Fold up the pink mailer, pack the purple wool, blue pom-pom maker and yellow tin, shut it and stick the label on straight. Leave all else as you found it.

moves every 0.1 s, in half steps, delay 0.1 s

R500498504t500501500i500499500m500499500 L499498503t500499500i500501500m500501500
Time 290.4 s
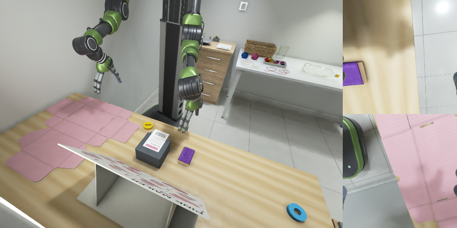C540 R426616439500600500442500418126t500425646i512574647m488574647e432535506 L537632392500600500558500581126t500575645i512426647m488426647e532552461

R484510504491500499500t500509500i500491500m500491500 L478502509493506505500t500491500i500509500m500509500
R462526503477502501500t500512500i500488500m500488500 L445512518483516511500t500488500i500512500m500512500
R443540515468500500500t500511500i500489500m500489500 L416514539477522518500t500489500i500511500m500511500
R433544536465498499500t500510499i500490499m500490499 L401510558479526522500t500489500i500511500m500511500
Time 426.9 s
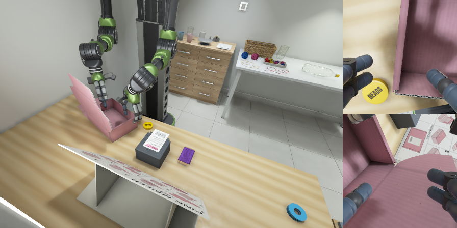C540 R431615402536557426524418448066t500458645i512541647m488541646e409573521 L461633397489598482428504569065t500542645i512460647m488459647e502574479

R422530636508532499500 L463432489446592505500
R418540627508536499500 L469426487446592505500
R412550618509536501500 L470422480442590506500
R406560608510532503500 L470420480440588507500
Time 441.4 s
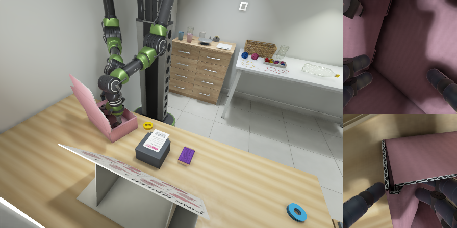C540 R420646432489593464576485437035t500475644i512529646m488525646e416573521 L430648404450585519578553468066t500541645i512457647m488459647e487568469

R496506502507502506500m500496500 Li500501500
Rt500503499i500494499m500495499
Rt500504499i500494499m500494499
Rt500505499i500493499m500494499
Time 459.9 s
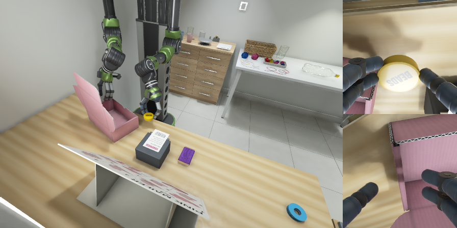C540 R418629433483593467573490433052t500465645i512534646m488534647e416573521 L485637408487597479584500446045t500532645i512472646m488467647e510577509

R409396505446522494500 L417384465502508504500t500495499i500502499m500508498
R404380509444530490500 L393398466503512503500t500493499i500503499m500509498
R402376508448530489500 L372426468504514500500i500504499m500509498
R395378508453522491500 L360466469504516498500i500503500
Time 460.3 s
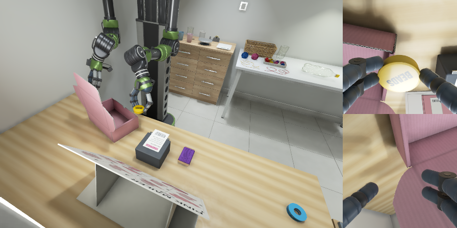C540 R404614433482582445565468431052t500465645i512534646m488534647e410576533 L472620402484597481581502442045t500532645i512472646m488468647e507577501

R390382511459514495500 L352506470501518497500i500502500
R406404513470508500500 L351536475498518496500
R437438511481504501500 L354558482497520499500t500494499m500507499
L381556488496516500500i500501500
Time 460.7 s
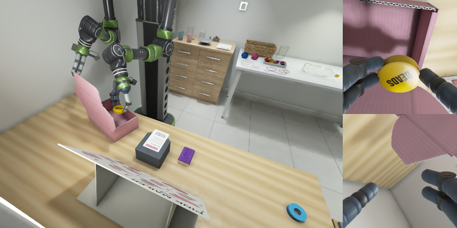C540 R388596434480569431558452435052t500465645i512534646m488534647e407577542 L449621397485597483576501435044t500532645i512473646m488468647e497575488

L424540494t500495499
hold
hold
hold
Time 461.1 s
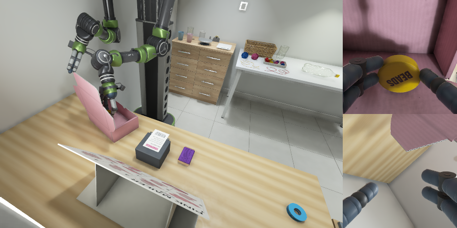C540 R385594434479567429558451435052t500465645i512534646m488534647e407577543 L436627396484597482572499430045t500532645i512472646m488468647e490573483

hold
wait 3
L503498501
R503500501
hold
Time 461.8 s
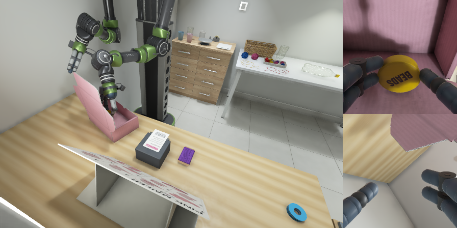C540 R386594434479567429558451435052t500465645i512534646m488534647e407577543 L436628396483597482572500430045t500532645i512472646m488468647e490573483

hold
hold
L512504502500496500500
R501498502 L518514501500490500500
L516550498
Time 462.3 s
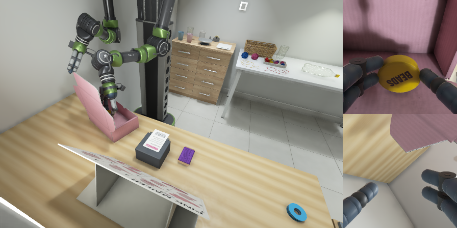C540 R386594434479567429558451435052t500465645i512534646m488534647e407577543 L437628396483597482572500431045t500532645i512472646m488468647e490573483

L507584495
L497608493
L494610492
L493594494
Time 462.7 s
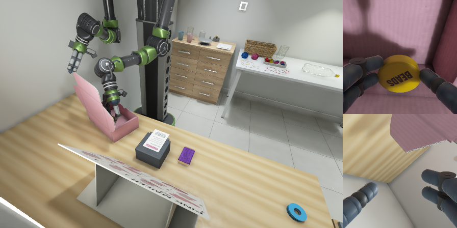C540 R386594434479567429558451435052t500465645i512534646m488534647e407577543 L438638395484597482575500434045t500532645i512472646m488468647e489573482

L496570495t500497499m500506499
R501498502 L497542499t500499500i500501500m500502500
Lt500501500i500499500m500499500
Lt500502500i500497500m500498500
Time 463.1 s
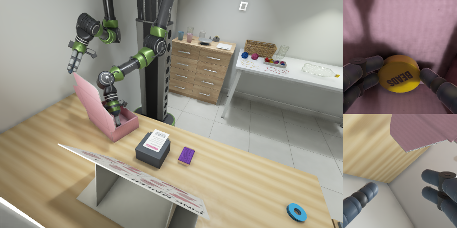C540 R386594434479567429558451435052t500465645i512534646m488534647e407577543 L437651394484597482575500434045t500532645i512472646m488468647e486571479

L501500502t500503500i500496500m500496500
Lt500504500i500495500m500495500
Lt500505500i500492500
Lm500498500
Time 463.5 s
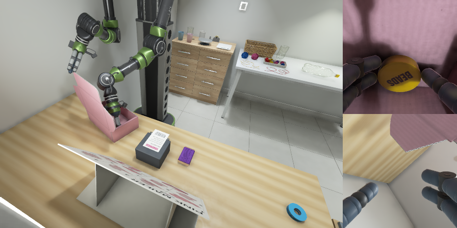C540 R386594434479567429558451435052t500465645i512534646m488534647e407577543 L437652394484597482575500434052t500535645i512469646m488464647e486571478

hold
hold
L501492502
L504460505
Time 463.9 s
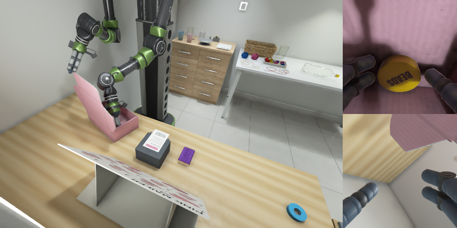C540 R386594434479567429558451435052t500465645i512534646m488534647e407577543 L437652394484597482575500434059t500539645i512463646m488462647e486571478

L506422508
L510384513
L511366515
L512376514
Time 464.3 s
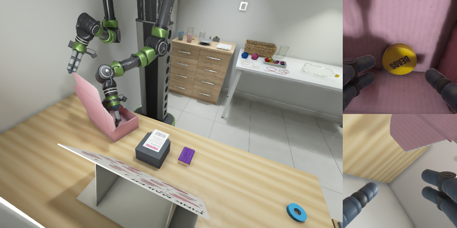C540 R386594434479567429558451435052t500465645i512534646m488534647e407577543 L438640395484597481575499434060t500539645i512463646m488462647e488572481

L509400511
L506436508
hold
hold
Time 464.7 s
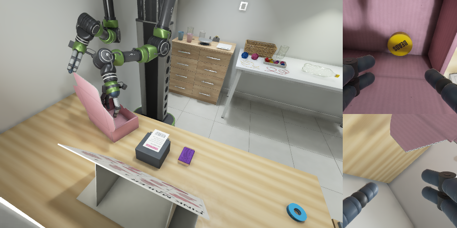C540 R386594434479567429558451435052t500465645i512534646m488534647e407577543 L439625396484597481575500434060t500539645i512463646m488462647e491573484

hold
hold
L549498487500494500500t500504500i500495500m500496499
L596498471500488500500t500505500i500494500m500495499
L638502456502484499500m500495500
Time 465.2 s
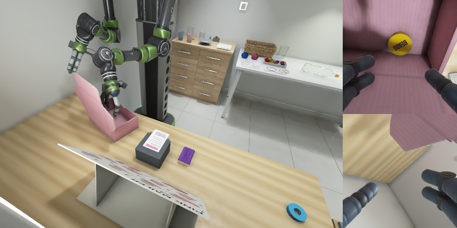C540 R386594434479567429558451435052t500465645i512534646m488534647e407577543 L440625396484597482575500434061t500540645i512462646m488461647e491574484

L650504449502484499500
L653508446502486499500
L650510445499486498500t500501500
L650510445497488499500
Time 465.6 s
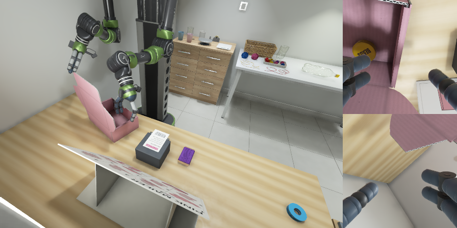C540 R386594434479567429558451435052t500465645i512534646m488534647e407577543 L462625388486597482580501440070t500544645i512457646m488457647e497575485

L648512446498488501500
L652512449498488501500
L653512452496488502500
L655512456496488502500
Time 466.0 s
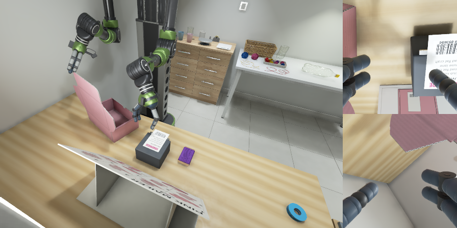C540 R386594434479567429558451435052t500465645i512534646m488534647e407577543 L486627379486597481584501446070t500544645i512457646m488457647e502575483

L655514462494488502500
L657514466493486503500
L656514470491486504500
L657514472485486506500
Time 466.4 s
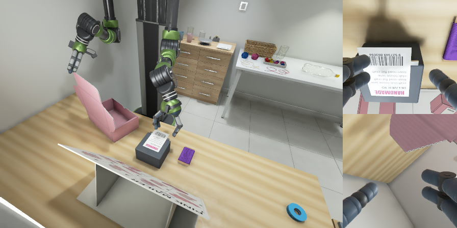C540 R386594434479567429558451435052t500465645i512534646m488534647e407577543 L510630372486596478587501451070t500544645i512457646m488457647e507574480

L650514475484486509500
L611510485486488508500
L564504493
hold
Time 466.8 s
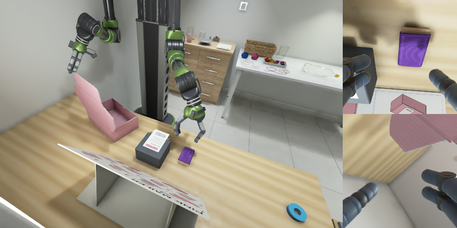C540 R386594434479567429558451435052t500465645i512534646m488534647e407577543 L534632367483594470591502458070t500544645i512457646m488457647e513573477

hold
hold
hold
hold
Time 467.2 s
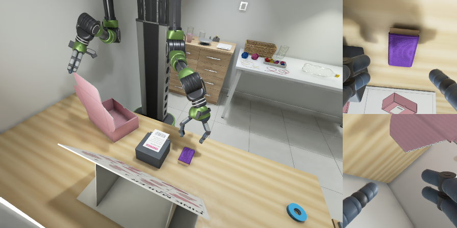C540 R386594434479567429558451435052t500465645i512534646m488534647e407577543 L537633367483593468591502459070t500544645i512457646m488457647e514573477

hold
hold
L496496502
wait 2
L499498503
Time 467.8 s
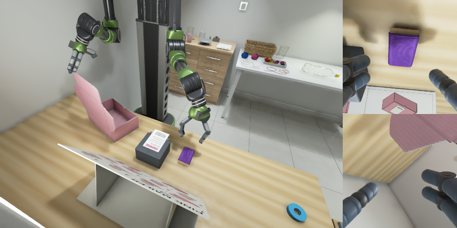C540 R386594434479567429558451435052t500465645i512534646m488534647e407577543 L537632367483593468591502459070t500544645i512457646m488457647e514573477

hold
hold
L499538487500502500500
L496574474
L492598464
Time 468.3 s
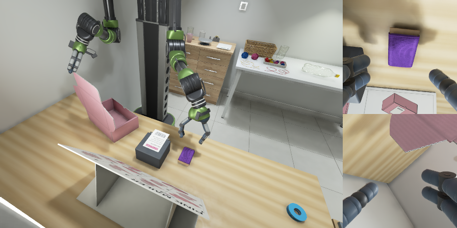C540 R386594434479567429558451435052t500465645i512534646m488534647e407577543 L537635366483593468591502459070t500544645i512457646m488457647e514573476

L487596469
L488576475
L489556483
L492532490
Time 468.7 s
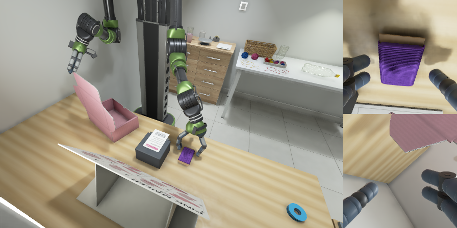C540 R386594433479567429558451435052t500465645i512534646m488534647e407577543 L535650360483593468591503458070t500544645i512457646m488457647e515569467

hold
hold
Lt500496500i500505500m500504500
Lt500488500i500512500m500512500
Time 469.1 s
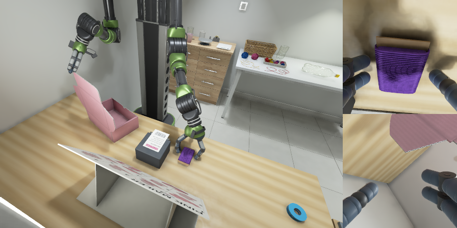C540 R386594434479567429558451435052t500465645i512534646m488534647e407577543 L534653360483593468591502458070t500544645i512457646m488457647e515568464

Lt500488500m500512500
Lt500496500i500503500m500503500
Lt500487497i500510499m500510498
Lt500475493i500519496m500518496
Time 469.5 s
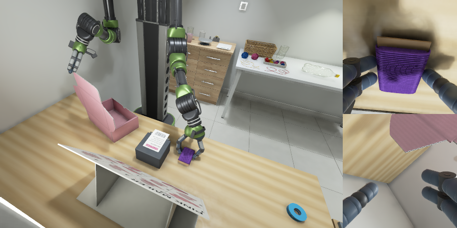C540 R386594434479567429558451435052t500465645i512534646m488534647e407577543 L534653359483593468591502458054t500536645i512465646m488465647e515568464

Lt500471490i500524494m500523494
Lt500474492i500522495m500521495
L500494504i500523495m500522495
L500478506t500477493i500522495m500521495
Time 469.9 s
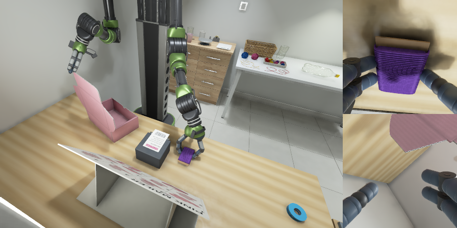C540 R386594434479567429558451435052t500465645i512534646m488534647e407577543 L534653359483593468591502458050t500532644i512466646m488466646e515568464

L504456509t500478494i500521495m500520495
L506424515t500479495m500519496
L508404519i500520496
L504418516
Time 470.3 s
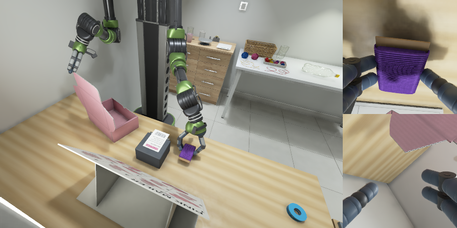C540 R386594433479567429558451435052t500465645i512534646m488534647e407577543 L535646361483593468591502459050t500533644i512466646m488466646e515569467

L502448510
L500480506500502500500t500480495i500519496m500518496
hold
Lm500517496
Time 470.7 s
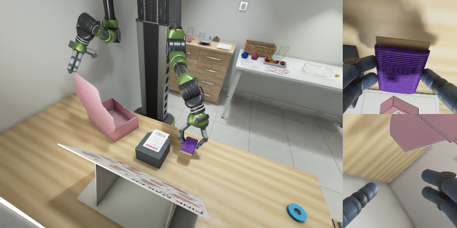C540 R386594434479567429558451435052t500465645i512534646m488534647e407577543 L536638362483593468591502458050t500533645i512466646m488466646e514571471

Li500518496
L483474501
L456436499501502497500
L422406500502504495500
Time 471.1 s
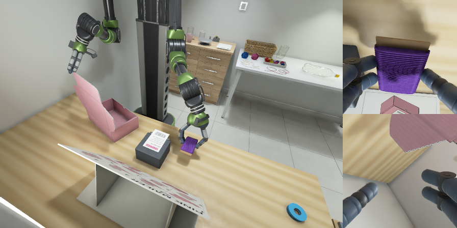C540 R386594434479567429558451435052t500465645i512534646m488534647e407577543 L535636362483593468591502458050t500533645i512466646m488466646e514571472

L393398509504506494500
L374412524504508494500
L362430537505510496500
L356450548503512497500
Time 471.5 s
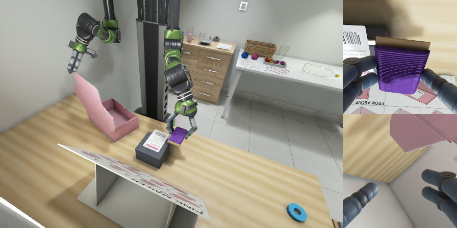C540 R386594434479567429558451435052t500465645i512534646m488534647e407577543 L519622363485594470589500455050t500533645i512466646m488466646e510572474

L353466558503512497500
L353482564501512497500
L355492573502512499500
L357502578500512500500
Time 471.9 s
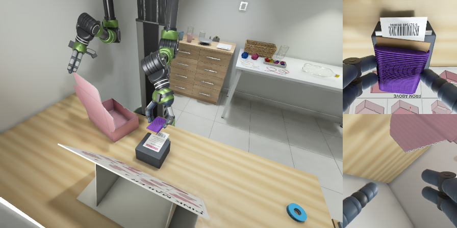C540 R386594434479567429558451435052t500465645i512534646m488534647e407577543 L496617372486595472586498449050t500533645i512466646m488466646e505574480

L361510583500514500500
L364516586497514499500
L369522591497514499500
L370526594498514501500
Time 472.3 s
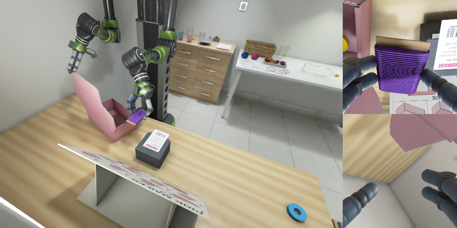C540 R386594434479567429558451435052t500465645i512534646m488534647e407577543 L474618385485595472582497444050t500533645i512466646m488466646e502576488

L373528597499514503500
L376532598497514503500
L375532597498514505500
L375532595499512509500
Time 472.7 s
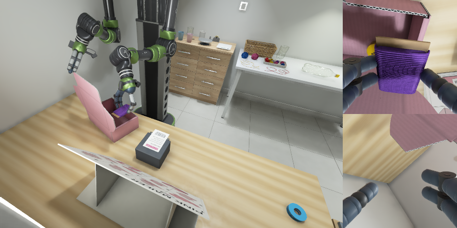C540 R386594434479567429558451435052t500465645i512534646m488534647e407577543 L453623400482594472578496438050t500533645i512466646m488466646e501577495

L370528590503510512500
L388520574503506512500
L427510547
L464504523
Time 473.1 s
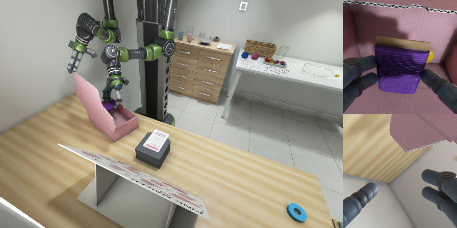C540 R386594434479567429558451435052t500465645i512534646m488534647e407577543 L434627413476593473575500434050t500533645i512466646m488466646e499577497

hold
hold
hold
hold
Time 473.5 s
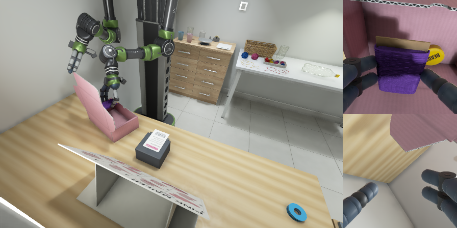C540 R386594434479567429558451435052t500465645i512534646m488534647e407577543 L431628415475593474575501434050t500533645i512466646m488466646e498577497

hold
L502498499
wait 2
L503500501
hold
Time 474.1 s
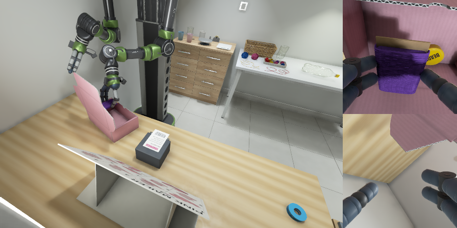C540 R386594434479567429558451435052t500465645i512534646m488534647e407577543 L431628415475593474575502434050t500533645i512466646m488466646e498577496

hold
L495544498
L488588496
L484618492
L485616489
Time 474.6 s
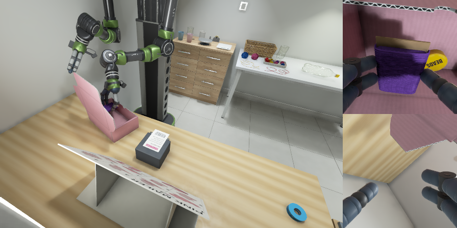C540 R386594434479567429558451435052t500465645i512534646m488534647e407577543 L430635414475593474575501434050t500533645i512466646m488466646e497576496

L490596491
L493570492t500486497i500514497m500513498
L497542497t500495499i500505499m500504499
Lt500501500i500499500m500499500
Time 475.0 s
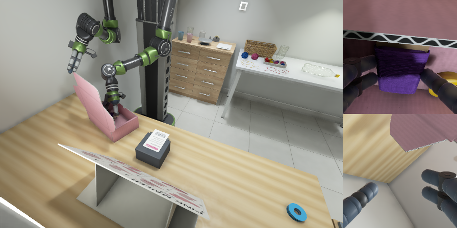C540 R386594434479567429558451435052t500465645i512534646m488534647e407577543 L428651412475593474575502434050t500533645i512466646m488466647e493575492

Lt500502500i500498500m500498500
Lt500503500i500497500m500497500
Lt500503500i500497500m500496500
Li500497500m500497500
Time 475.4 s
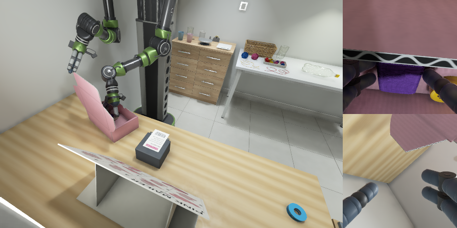C540 R386594434479567429558451435052t500465645i512534646m488534647e407577543 L428652412475593474575502434056t500536645i512463646m488463646e492575492

Li500498500
L501492502i500499500
L505462507
L512422513t500501500
L516386517
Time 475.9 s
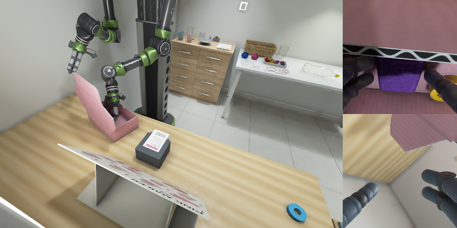C540 R386594434479567429558451435052t500465645i512534646m488534647e407577543 L428651412475593474575502434060t500538645i512461646m488461646e493575492

L519368520t500502501
L517378519
L513400516
L508436510
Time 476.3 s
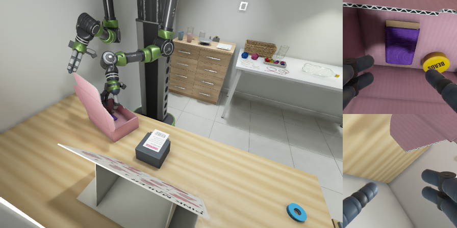C540 R386594434479567429558451435052t500465645i512534646m488534647e407577543 L431633415475593474575502434061t500540645i512461646m488461646e498577496

hold
hold
hold
hold
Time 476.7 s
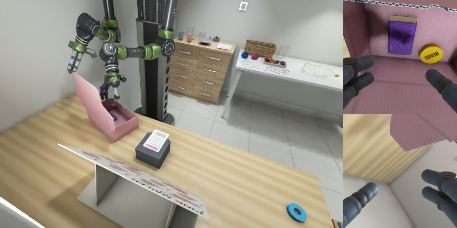C540 R386594434479567429558451435052t500465645i512534646m488534647e407577543 L432625416475593474575502434062t500540646i512461646m488461646e499577497

R484522528501502502500 L534460495497480519500t500504500i500495500m500496500
R466548555502502504500 L568422487495460536500t500505500i500494500m500494500
R455568579504502505500 L601394478493438552500m500495500
R453572591504500505500 L616392472491428558500
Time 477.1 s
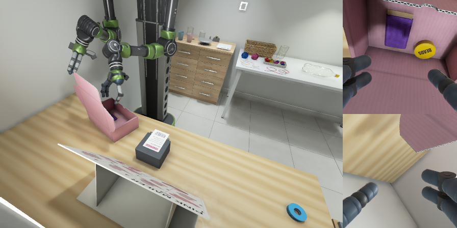C540 R383598438478568430558452435052t500465645i512534646m488534647e407578546 L437618414468590469582509443069t500544646i512457646m488457647e502577499

R455572596504500505500 L623404463491420558500
R458568593504500505500 L624420454493416557500
R472550570 L624438443494414554500
R486528540503502503500 L624454438495412552500
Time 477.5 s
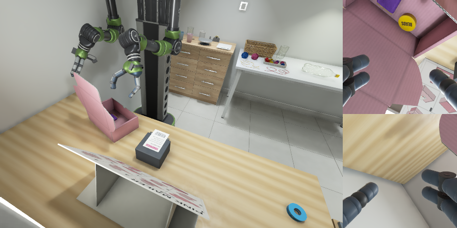C540 R376609452476569431560455434052t500465645i512534646m488534647e408577562 L456603408459576450591536480072t500545646i512456646m488456646e510578507

L627472435496410549500
R500502504 L631484434496408547500
L635498434497408546500
L638506435497408545500
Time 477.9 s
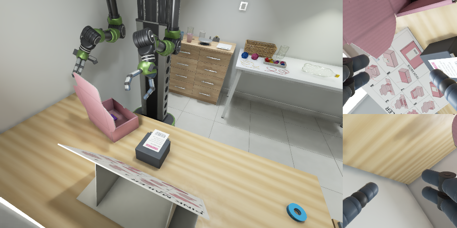C540 R374612456475569432559456433052t500465645i512534646m488534647e409576567 L476598396469565430577560522072t500545646i512456646m488456646e510577508

L642516440499406544500
L643524443498406542500
R501498502 L646532449500406541500
L646540455500406541500
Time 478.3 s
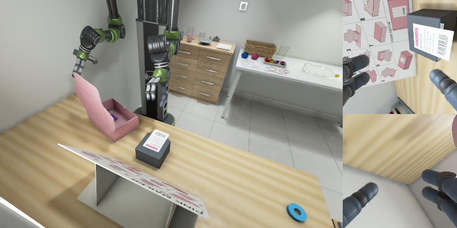C540 R374612456475569433559456433052t500465645i512534646m488534647e409576566 L498601386493559420540575552072t500545646i512456646m488456646e509578505

L645544462500406543500
L641548470500404543500
L635550477502406542500
L629554484502406542500
